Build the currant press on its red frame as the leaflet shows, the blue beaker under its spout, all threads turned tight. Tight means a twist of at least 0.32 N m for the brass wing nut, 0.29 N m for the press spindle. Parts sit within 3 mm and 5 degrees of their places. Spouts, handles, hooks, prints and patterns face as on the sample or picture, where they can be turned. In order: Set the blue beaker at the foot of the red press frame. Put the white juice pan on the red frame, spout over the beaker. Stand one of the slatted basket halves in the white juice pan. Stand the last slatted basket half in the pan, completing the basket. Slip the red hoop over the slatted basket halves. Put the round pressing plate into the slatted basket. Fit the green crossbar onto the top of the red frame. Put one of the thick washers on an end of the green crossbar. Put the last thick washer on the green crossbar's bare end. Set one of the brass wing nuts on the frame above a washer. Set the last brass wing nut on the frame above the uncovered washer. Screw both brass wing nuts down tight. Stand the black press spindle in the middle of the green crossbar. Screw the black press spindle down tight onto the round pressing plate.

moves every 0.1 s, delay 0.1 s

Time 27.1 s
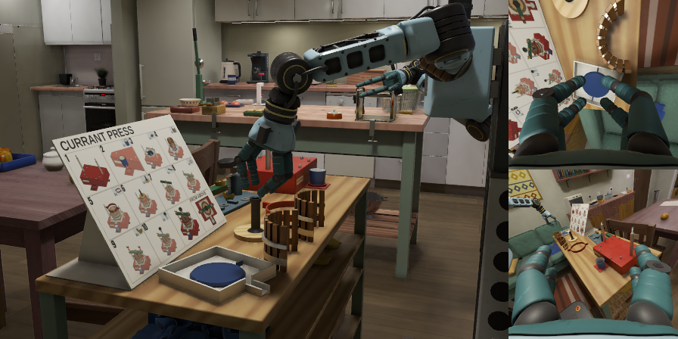C513 R600537711423519439443522579112t519434631i519566631m481566631r481434631e689566697 L501571499475596514580529448021t519519631i519482631m481482631r481519631e585503504

L503557445498505499500
L500557453497503500500
L497549463496501501500
L495536470
L495520474
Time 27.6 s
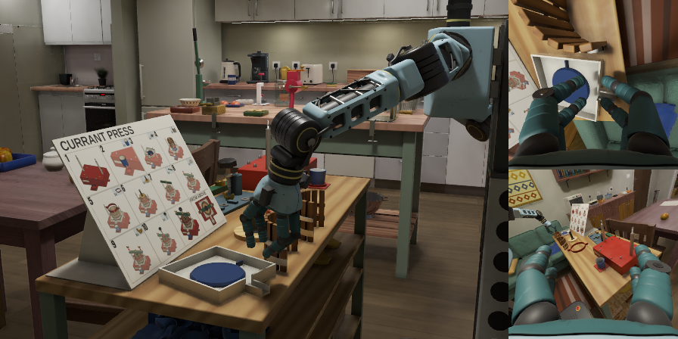C513 R600537711423519439443522579112t519434631i519566631m481566631r481434631e689566697 L503595485478596517575528440021t519519631i519482631m481482631r481519631e575520508

hold
L496501476
L496499478497497500500
hold
L495499479
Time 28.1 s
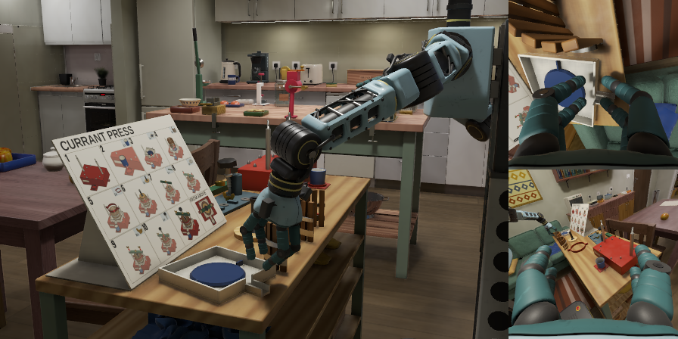C513 R600537711423519439443522579112t519434631i519566631m481566631r481434631e689566697 L503599484478596516575527439021t519519631i519482631m481482631r481519631e573524510

hold
L495499480
L494499482
L493500485499498501500
L491501488499500502500
L491501491e514481490
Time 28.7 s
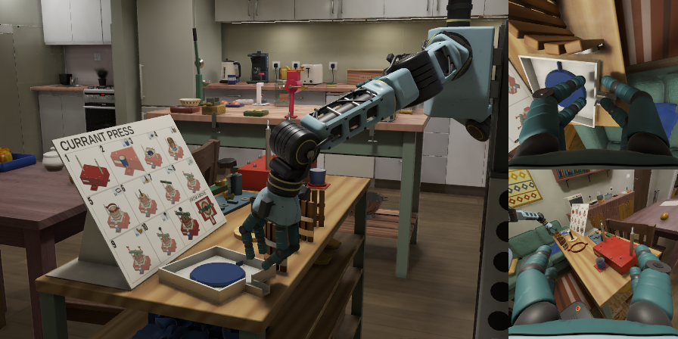C513 R600537711423519439443522579112t519434631i519566631m481566631r481434631e689566697 L503599485478596516574527439021t519519631i519482631m481482631r481519631e573524510

L491501490499500501500e516485490
L491500488499499501500e515487490
L489500489e512488491
L487501491e511487492
L488503489e509491493
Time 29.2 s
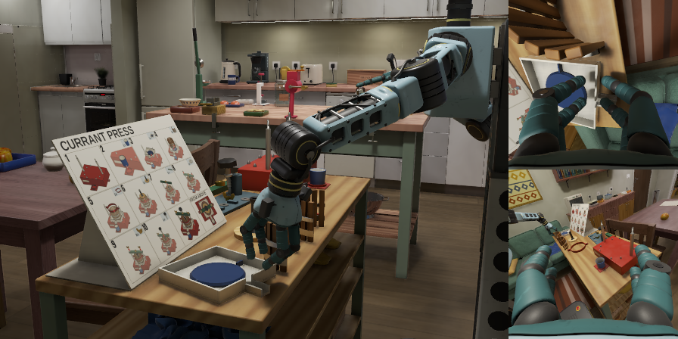C513 R600537711423519439443522579112t519434631i519566631m481566631r481434631e689566696 L503599486477596516574528439021t519519631i519482631m481482631r481519631e576527509

Le510495494
L490504487e510500495
L490504487500499500500e509503496
L491505488e510507497
Le510506497
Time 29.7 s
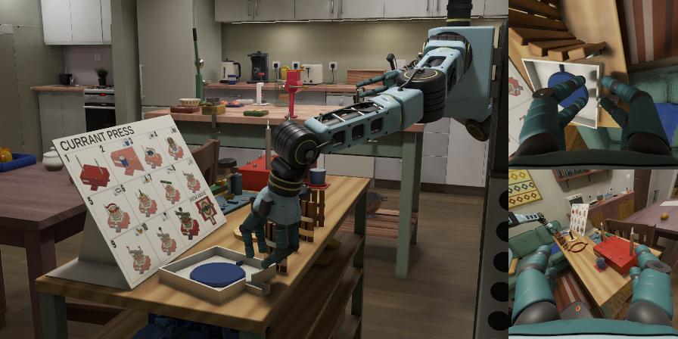C513 R600537711423519439443522579112t519434631i519566631m481566631r481434631e689566696 L503599486477596516573528438021t519519631i519482631m481482631r481519631e577532510

hold
hold
hold
hold
L491502495500500501500
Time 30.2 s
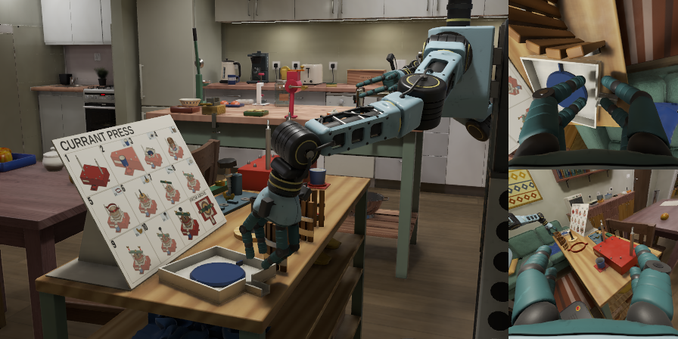C513 R600537711423519439443522579112t519434631i519566631m481566631r481434631e689566696 L503599485477596516574528439021t519519631i519482631m481482631r481519631e577535511

L491500499500501502500
L492504498501501500500
L493510494502501498500e504493495
L492511491e501493496
hold
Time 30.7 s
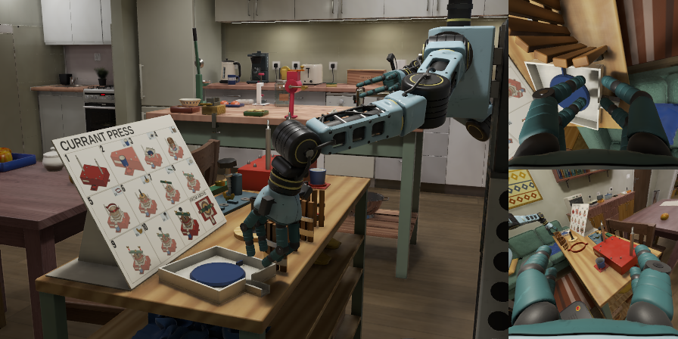C513 R600537711423519439443522579112t519434631i519566631m481566631r481434631e689566696 L503599487477596517573528438021t519519631i519482631m481482631r481519631e579534510

L491506490501500499500
hold
hold
hold
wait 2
L490505489
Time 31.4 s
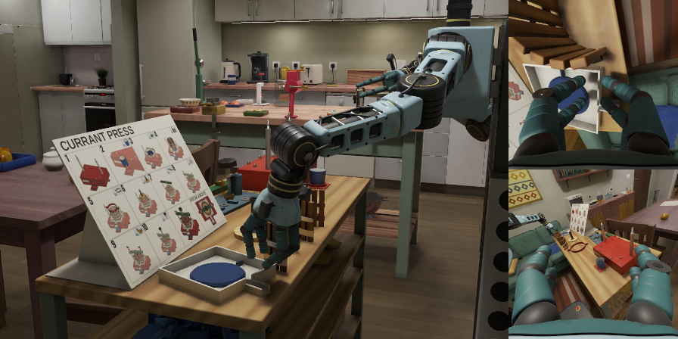C513 R600537711423519439443522579112t519434631i519566631m481566631r481434631e689566697 L503600488478596518573528438021t519519631i519482631m481482631r481519631e577534511

L489505489
hold
hold
hold
L492512485500498500500
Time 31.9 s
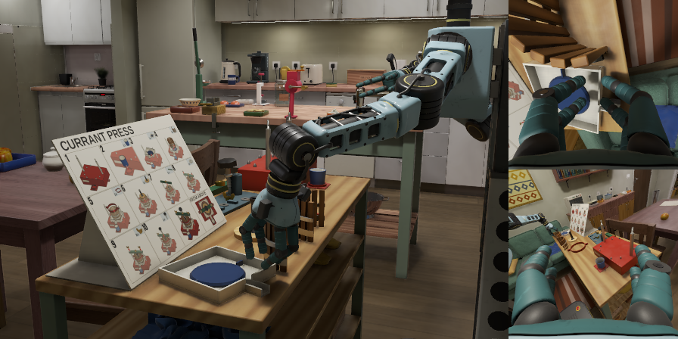C513 R600537711423519439443522579112t519434631i519566631m481566631r481434631e689566697 L503600488478596518573528437021t519519631i519482631m481482631r481519631e576535511

L493518482
L492523483499498500500
L491522485
L491518487
hold
